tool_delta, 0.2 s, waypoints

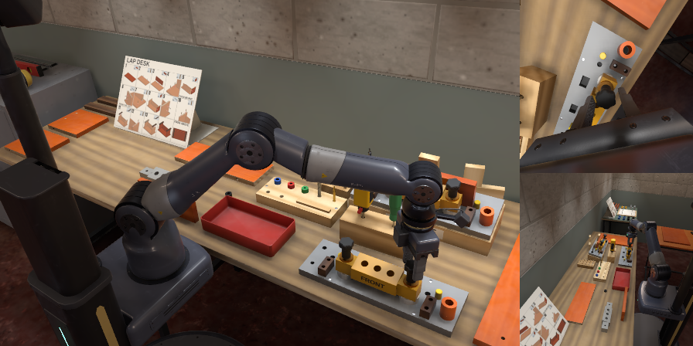R 268 776 767, 0 100 0, 14 0 -99, 45. Base. Camera 899, -5 55 84, 100 9 0

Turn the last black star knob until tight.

R500500501500501447500
